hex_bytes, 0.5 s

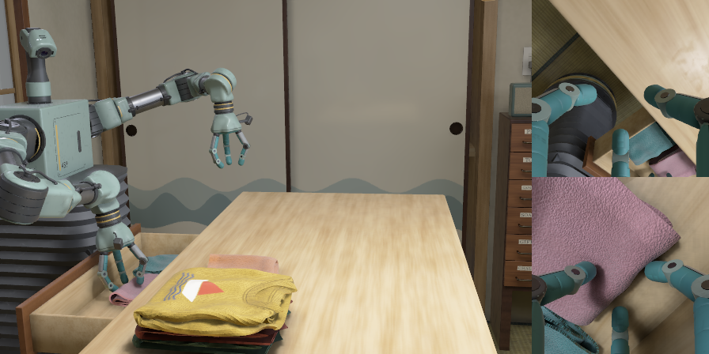R -361 560 1499, 20 98 -4, -97 21 16, 53, tips 0 -34 147, 30 17 147, -30 17 147. L -118 342 1922, 8 100 -2, 93 -9 -34, 52, tips 0 34 146, 29 -17 147, -29 -17 147. Base. Camera 1290, -1 20 98, 100 3 0

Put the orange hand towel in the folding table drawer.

82B76258A78180C90997E8007DB7FD81C80D8007E7814800800800800800800800A26800800800800800800800800800800800800
